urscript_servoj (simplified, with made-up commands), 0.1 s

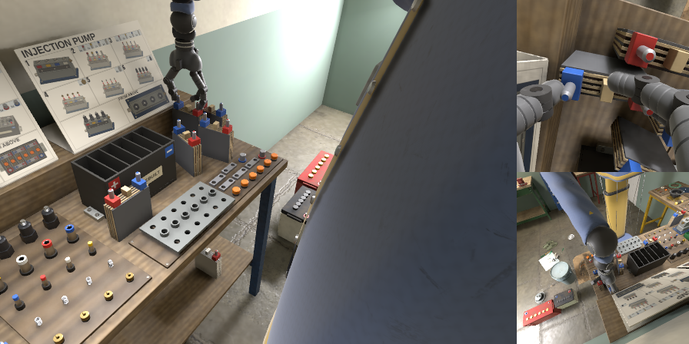R joints 85 57 -106 66 -71 5 -85, 815 -678 979, -1 -1 -100, -100 -9 1, 65, tips 0 -50 176, 15 13 172, -15 60 178. Torso joints 916. Base. Camera 133 282 1565, 29 -74 -61, -90 -43 9
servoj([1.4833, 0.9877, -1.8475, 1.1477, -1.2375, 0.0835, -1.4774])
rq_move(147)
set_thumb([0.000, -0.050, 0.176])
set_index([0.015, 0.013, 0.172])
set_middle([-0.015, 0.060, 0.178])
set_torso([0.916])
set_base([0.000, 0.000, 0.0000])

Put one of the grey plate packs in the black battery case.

servoj([1.4893, 0.9918, -1.8458, 1.1534, -1.2439, 0.0824, -1.4770])
rq_move(172)
set_thumb([0.000, -0.018, 0.169])
set_index([0.015, 0.014, 0.172])
set_middle([-0.015, 0.019, 0.172])
set_base([0.000, 0.000, -0.0001])
